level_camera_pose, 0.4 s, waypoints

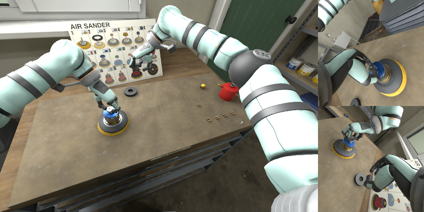R -49 312 467, -1 100 0, -98 -1 -18, 4, tips 14 27 90, 15 51 92, 5 36 62. L -146 382 310, 1 100 0, -94 0 34, 9, tips 18 -24 90, 15 -54 92, 5 -38 53. Base. Head -21 36. Camera 478, 6 74 67, 100 -8 0
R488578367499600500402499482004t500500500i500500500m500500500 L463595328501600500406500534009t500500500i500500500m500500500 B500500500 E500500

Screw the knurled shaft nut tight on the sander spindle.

L464596328500600500406500534012t500502500i500498500
